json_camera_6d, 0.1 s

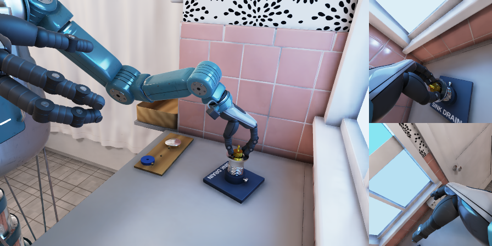R -110 -58 284, 83 13 55, 31 70 -64, 96, tips 15 -12 123, 21 106 124, 4 106 125. L 148 74 690, -3 90 43, -98 6 -18, 27, tips 15 -26 124, 24 -68 126, 6 -68 125. Base. Camera 469, 3 -90 -43
{"right": {"position": [-0.110, -0.058, 0.284], "rotation": [0.466, -0.703, -0.537, 0.313, 0.699, -0.643], "gripper": 0.096, "thumb": [0.015, -0.012, 0.123], "index": [0.021, 0.106, 0.124], "middle": [0.004, 0.106, 0.125]}, "left": {"position": [0.148, 0.074, 0.690], "rotation": [0.190, 0.431, -0.882, -0.981, 0.055, -0.184], "gripper": 0.027, "thumb": [0.015, -0.026, 0.124], "index": [0.024, -0.068, 0.126], "middle": [0.006, -0.068, 0.125]}, "base": [0.000, 0.000, 0.000]}

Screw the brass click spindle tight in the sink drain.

{"right": {"position": [-0.110, -0.058, 0.284], "rotation": [0.466, -0.703, -0.537, 0.313, 0.699, -0.643], "gripper": 0.096, "thumb": [0.015, -0.012, 0.123], "index": [0.021, 0.106, 0.124], "middle": [0.004, 0.106, 0.125]}, "left": {"position": [0.148, 0.074, 0.691], "rotation": [0.190, 0.431, -0.882, -0.981, 0.055, -0.184], "gripper": 0.026, "thumb": [0.015, -0.028, 0.124], "index": [0.024, -0.065, 0.126], "middle": [0.006, -0.066, 0.125]}, "base": [0.000, 0.000, 0.000]}
